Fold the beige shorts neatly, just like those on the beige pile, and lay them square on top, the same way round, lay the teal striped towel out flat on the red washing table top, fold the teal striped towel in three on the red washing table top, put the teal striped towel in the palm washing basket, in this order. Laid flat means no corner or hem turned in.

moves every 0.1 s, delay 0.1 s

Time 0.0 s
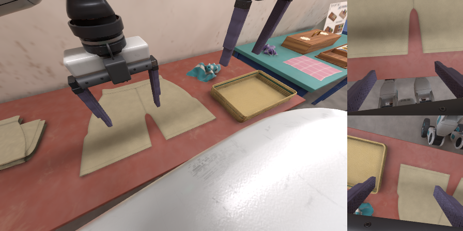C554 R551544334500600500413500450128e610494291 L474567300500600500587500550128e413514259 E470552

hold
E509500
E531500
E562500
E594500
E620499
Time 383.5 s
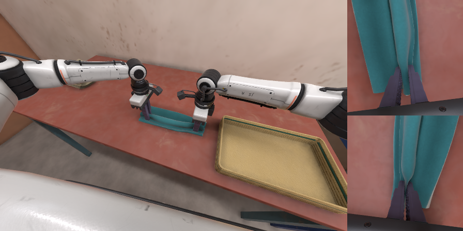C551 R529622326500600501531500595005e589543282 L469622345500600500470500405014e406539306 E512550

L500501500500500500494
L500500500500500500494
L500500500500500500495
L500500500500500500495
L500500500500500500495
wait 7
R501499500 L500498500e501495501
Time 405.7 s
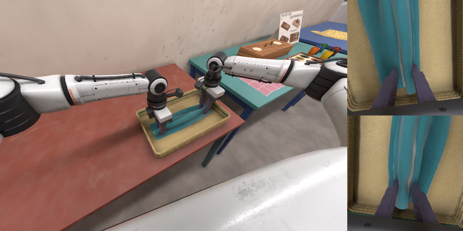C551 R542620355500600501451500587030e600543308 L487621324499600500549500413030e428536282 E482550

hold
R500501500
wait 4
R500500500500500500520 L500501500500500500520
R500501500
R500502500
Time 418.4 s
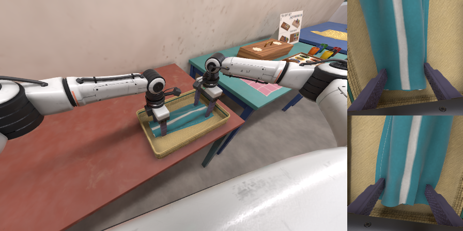C551 R540622358499600502451498587088e599545309 L485622329499600503548503413080e428538282 E482550

L500504499
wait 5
R501504500500500501519 L501504498499500500523
R501505500500500500500 L502504496
L502505496
hold
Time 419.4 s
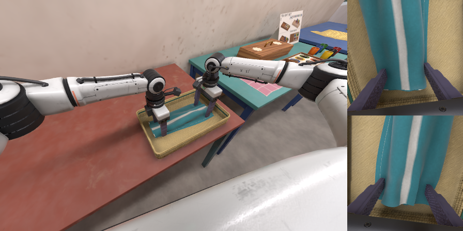C551 R540622358499600501451499587089e598545310 L485622328499600502549503413081e428538282 E482550

R501504500
L500505499499500500500
hold
hold
hold
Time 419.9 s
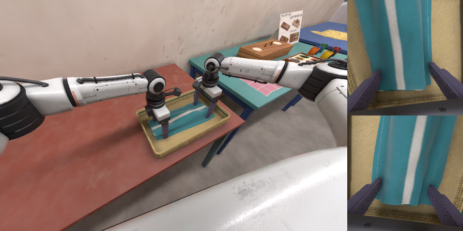C551 R540622358500600501451499587107e598545310 L485622328499600502549502413103e428538282 E482550

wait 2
R500504499500500501521 L501504498499500500525
R501505499 L503504494
L503504493
R501504499
hold
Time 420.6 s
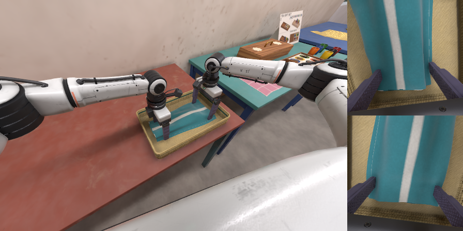C551 R540622358499600501451499587128e598545310 L486622326499600502549502413111e428538282 E482550

L500504499
hold
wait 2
L500499500
L500498500
L500495500
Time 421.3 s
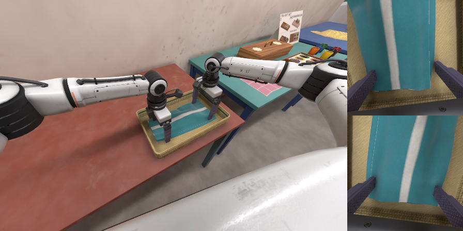C551 R540622358499600501451499587128e598545310 L486622326499600502549502413128e428538282 E482550

R501504500501500500500 L500491500
L500489500
L500489500
L500491500
L501494500
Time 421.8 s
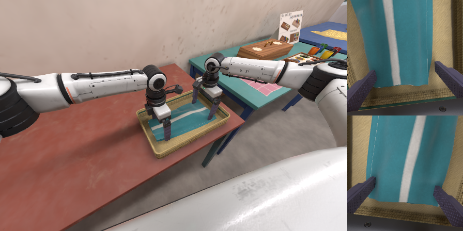C551 R541622358500600501451499587128e598545310 L486617326499600501549501413128e427536282 E482550

hold
L500500501
hold
hold
hold
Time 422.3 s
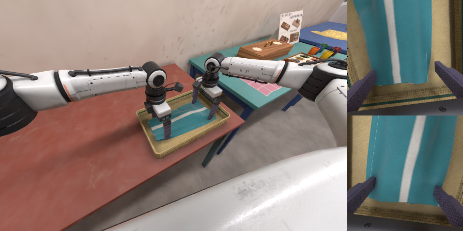C551 R541622358500600501451499587128e598545310 L486615326499600501549501413128e427535282 E482550

hold
L503499498499501500460
L506498496499501499460
L508498494499501499460
L510498492499501499500
L512498491498502499500
L512498491498502499460
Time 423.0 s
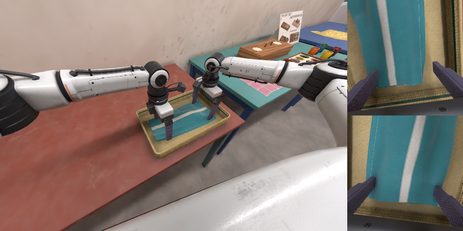C551 R541622357500600501451499587128e598545310 L490614323501600500547499412109e428535282 E482550

L512499491498501499460
L512500491498501499460
L511501491498502499460
L511503490497502499471e506500501
L510506491497502499500
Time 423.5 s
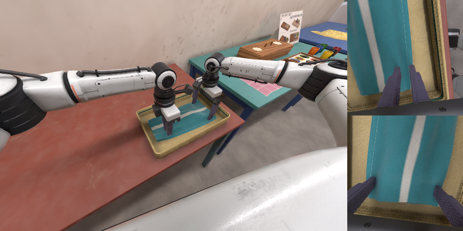C551 R541622357500600501451499587128e598545310 L496614318503600496544495410009e431536282 E482550

L509508492497502499500
L505511495
L502512499
R500504500 L501511500
L500509500
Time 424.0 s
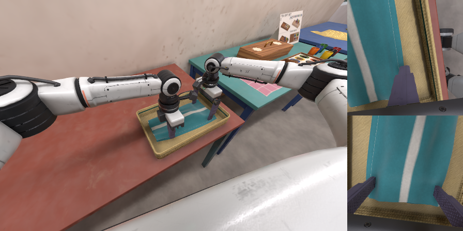C551 R541622357500600501451499587128e598545310 L500619314504600492542491410000e433539283 E482550

hold
hold
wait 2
L500501500
L500502500
L500503500
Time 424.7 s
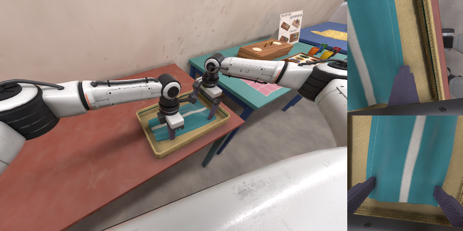C551 R541622357500600501451499587128e598545310 L500621314504600492542491410000e433540283 E482550

L500503501
L500503501
hold
L501502500
hold
L500503500
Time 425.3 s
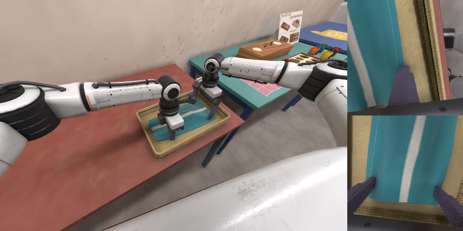C551 R541622358500600501451499587128e598545310 L500622314503600492542491410000e434541283 E482550

hold
hold
hold
L500502500
hold
hold
L500503500
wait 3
L501503499
L502502497
L503503494
L504503492
L504502491
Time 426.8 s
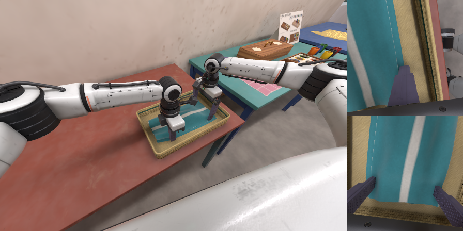C551 R541622358500600501451499587128e598545310 L501622313504600492542492410000e434541283 E482550

L505502491
L504502492
L504503493
L502503495
hold
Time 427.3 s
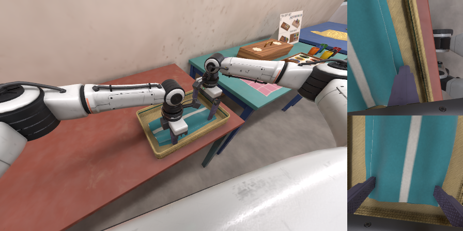C551 R541622357500600501451499587128e598545310 L503622309504600493542492410000e434541283 E482550

hold
hold
L500499500
L500497500
L499494500
L499491501
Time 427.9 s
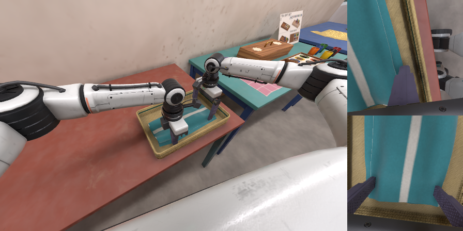C551 R541622357500600501451499587128e598545310 L503621308504600492542491410000e434540283 E482550

L499490502
L499490502501500500500
L499492501
L499495501
L499498501
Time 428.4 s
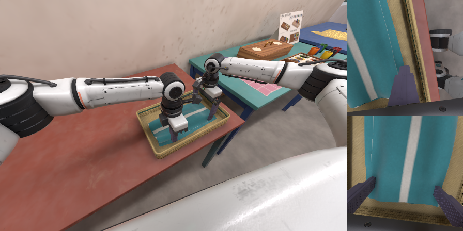C551 R541622357500600501451499587128e598545310 L502616309504600493542492409000e432538283 E482550

hold
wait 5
L501501501
hold
hold
L500500500
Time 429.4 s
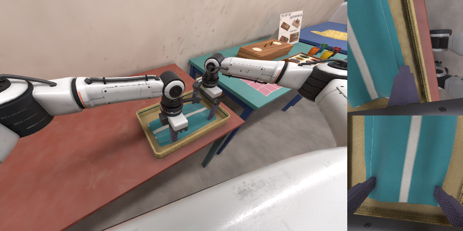C551 R541622357500600501451499587128e598545310 L502616309504600493542492410000e432537283 E482550

L498500501500500501540
L495499504501500501540
L492498507502500501540
L489497509502500501540
L487497510502499501540
L486497511503499502537
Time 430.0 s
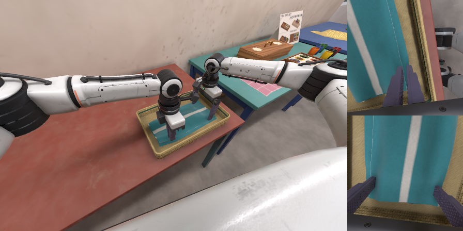C551 R541622357500600501451499587128e598545310 L499615312502600495542495409019e431536282 E482550

L487497510503499502500
L490498508502500501500
L495499504501500501500
L498500502
hold
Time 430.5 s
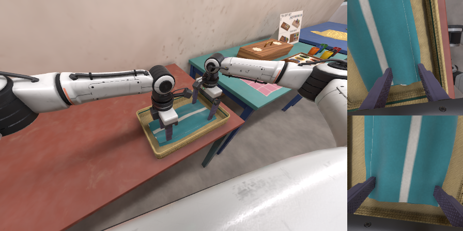C551 R541622357500600501451499587128e598545310 L493614316500600500543500410056e428535282 E482550

hold
hold
L499500501500500500540
L497500503501500500540
L494501506501499500540
L493502507501499500540e497496499
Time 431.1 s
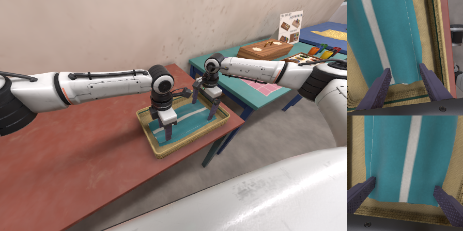C551 R541622357500600501451499587128e598545310 L492614317499600501543501410073e427535282 E482550

L493503507501499500500e497496499
L493504507501499500500e496501499
L496507504
L499509501
L500511500
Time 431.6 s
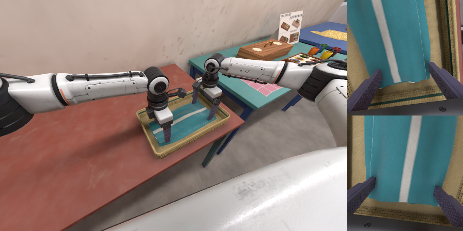C551 R541623357500600501451499587128e598545310 L489617320499600502545502411102e425535281 E482550

L501511501
L501508501
L500506500
hold
hold
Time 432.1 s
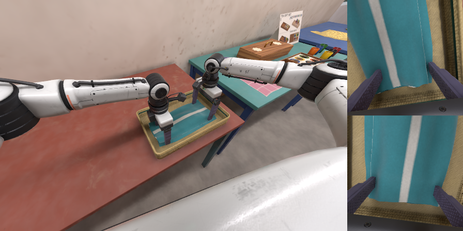C551 R541623357500600501451499587128e598545310 L489621320499600502545502411102e426538281 E482550

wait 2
L500501501
L500502501
L500503500
L500503500
hold
L500502500
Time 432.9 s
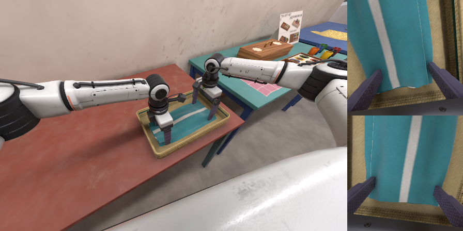C551 R541623357500600501451499587128e598545310 L488622320499600502545502411102e426538281 E482550

L500503500
hold
hold
L500503500
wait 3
L500503499
hold
L500503500
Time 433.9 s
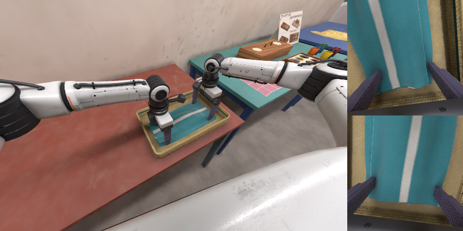C551 R541623358500600501451499587128e598545310 L488622321499600503545503411102e426538281 E482550

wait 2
R500499500 L501498499
R500493500 L501492499498500500500
R500485501500500501500 L500484500
R500478500 L500478500
R500477499500500500500 L500477500499499499500
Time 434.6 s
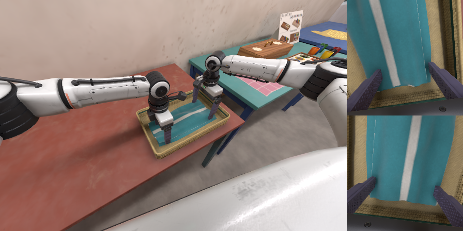C551 R540619357499600501451499587128e599544309 L489618320499600502545502411102e426537281 E482550

R500477498 L499477500
R500477498 L498477500499499500500
R501477498 L498477500499499500500
R501477498 L499478501499499500500
R500477497 L499478501e502485499
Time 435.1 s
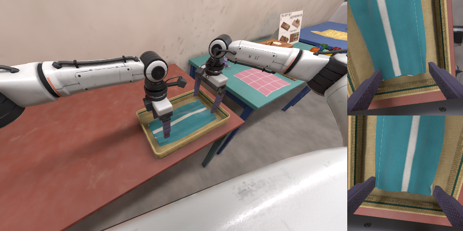C551 R541606356499600501451499587128e600539309 L488605320500600500546500411102e424531281 E482550

R500477497 L499477501
R500477497 L499477500500499500500
R500477497 L498478500
R501477497500501500500 L498478501
R501477497 L499477501
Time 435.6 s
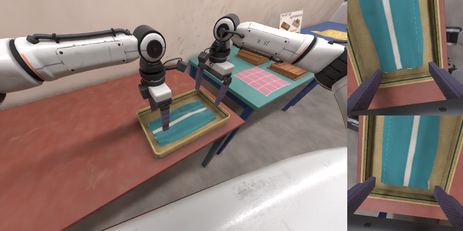C551 R541593355499600501451499587128e600535309 L487592320500600500548500412102e424524280 E482550

R501478497 L499478500499499500500
R500483498 L499483500
R500488499 L499488501
R500494499 L500494500
L500498500
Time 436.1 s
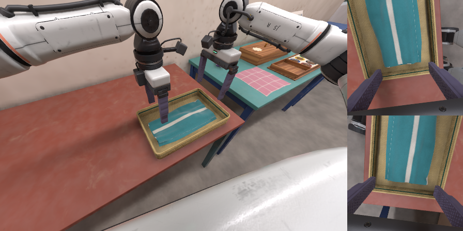C551 R541583354499600501452499588128e600531308 L487582321500600499548499413102e425519279 E482550

hold
hold
R501498497 L497499496501500500500
R503495492501500500500 L493497492
R505492487502500501500 L489493487502500501500
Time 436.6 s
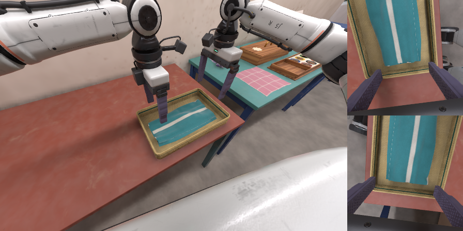C551 R541581352499600501452499588128e600531308 L486581319500600500548500413102e424519278 E482550

R507491485502500501500 L486491483502500501500e482490491
R507491484502500501500 L486491481502500501500e481488489
R506491483 L485491481502500502500e482491489
R506491483501500501500e513495489 L485491481502500502500e482493489
R507491483502500501500 L485491482502500501500
